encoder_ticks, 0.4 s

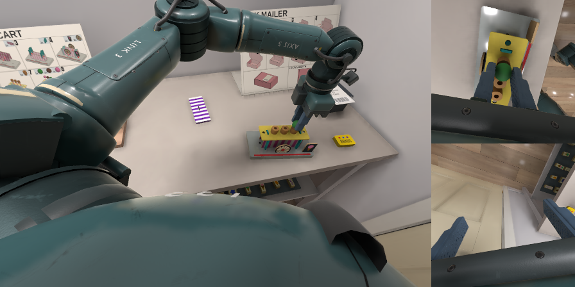R joints 151 70 -117 113 -60 111 -119, 331 -335 1143, 0 0 -100, 30 95 0, 110. L joints 96 9 -102 71 -81 82 1, 523 13 911, 0 0 -100, -86 -51 0, 23. Torso joints 357. Base. Head 31 53. Camera 93 38 1277, 52 31 -80, 51 -86 0
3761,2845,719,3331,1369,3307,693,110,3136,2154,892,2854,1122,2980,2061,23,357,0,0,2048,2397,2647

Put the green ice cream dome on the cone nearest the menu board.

3760,2844,718,3330,1368,3306,692,110,3121,2157,885,2857,1110,2961,2062,18,357,0,0,2048,2396,2647
